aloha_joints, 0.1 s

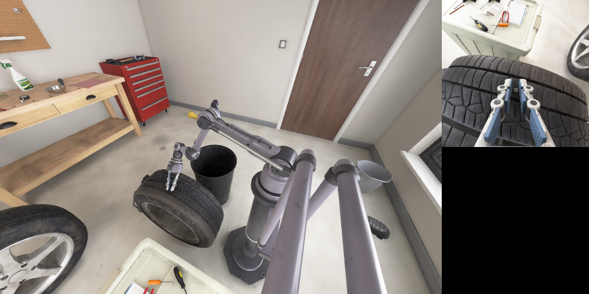R joints 8 78 153 41 100 66, 513 77 673, -7 66 -75, 95 27 15, 14. Camera 36 403 1396, 33 -69 -64, -90 -43 0
[0.148, 1.357, 2.667, 0.708, 1.743, 1.153, 0.13]

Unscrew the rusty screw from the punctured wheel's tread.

[0.143, 1.381, 2.678, 0.702, 1.730, 1.155, 0.13]
